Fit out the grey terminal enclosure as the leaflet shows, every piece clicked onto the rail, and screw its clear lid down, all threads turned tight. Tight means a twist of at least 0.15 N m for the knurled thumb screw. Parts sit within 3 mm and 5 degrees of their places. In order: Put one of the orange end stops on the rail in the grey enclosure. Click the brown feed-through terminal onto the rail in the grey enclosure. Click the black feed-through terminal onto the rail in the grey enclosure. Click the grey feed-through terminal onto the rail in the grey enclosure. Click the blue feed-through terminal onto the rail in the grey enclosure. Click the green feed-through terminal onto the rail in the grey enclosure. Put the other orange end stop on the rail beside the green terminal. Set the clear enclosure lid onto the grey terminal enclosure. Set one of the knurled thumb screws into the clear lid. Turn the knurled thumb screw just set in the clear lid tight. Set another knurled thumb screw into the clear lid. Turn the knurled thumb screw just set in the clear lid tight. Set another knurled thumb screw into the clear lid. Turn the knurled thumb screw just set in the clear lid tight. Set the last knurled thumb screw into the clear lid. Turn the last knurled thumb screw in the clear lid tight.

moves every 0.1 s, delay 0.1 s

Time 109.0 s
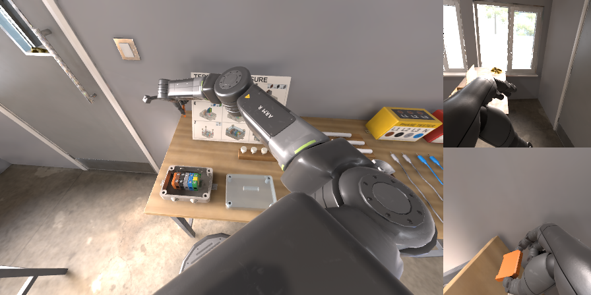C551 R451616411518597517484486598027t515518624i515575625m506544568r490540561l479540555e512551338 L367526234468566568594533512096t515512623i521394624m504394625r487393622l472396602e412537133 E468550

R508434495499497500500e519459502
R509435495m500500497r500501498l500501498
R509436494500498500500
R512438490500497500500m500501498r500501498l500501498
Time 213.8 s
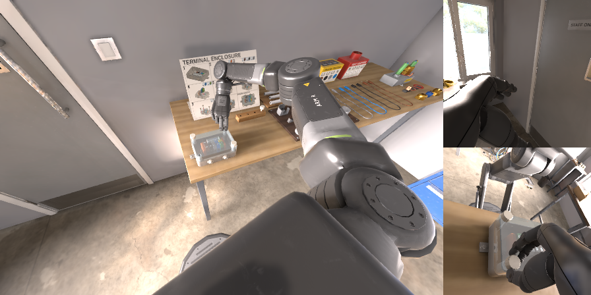C551 R505616375501600501476501403016t514531625i524564625m506561625r490543556l478542551e554549345 L367526234468566568594533512096t515512623i521394624m504394625r487393622l472396602e411538133 E468550

R502501501500556501500e555493486
R503501501500555501500
R503501500499555500500
R502501500500554500500e541490479
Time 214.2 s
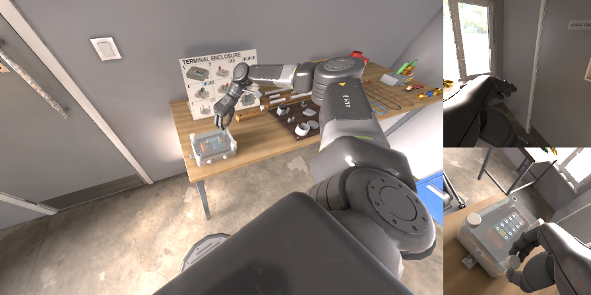C551 R505615375500600501415501447016t514531624i524564625m506561625r490543556l478542551e575546340 L367526234468566568594533512096t515512623i521394624m504394625r487393622l472396602e411538134 E468550

R502501500500548500500e533493481 Le503497499
R502501500500542501500
R502501500500537501500e519500488
R501501499500533500500e513504492
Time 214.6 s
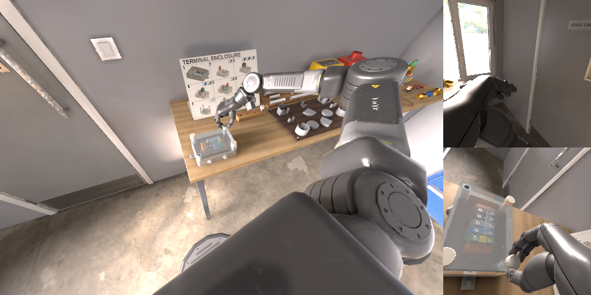C551 R505615375500600500401500513016t514532624i524564626m506562625r490543556l478542551e589544332 L367526234468566568594533512096t515512623i521394624m504394625r487393622l472396602e412537133 E468550

R501501499500530500500
R501501500500528500500
R501501500500528500500
R501501499500531499500t504514495i498491497
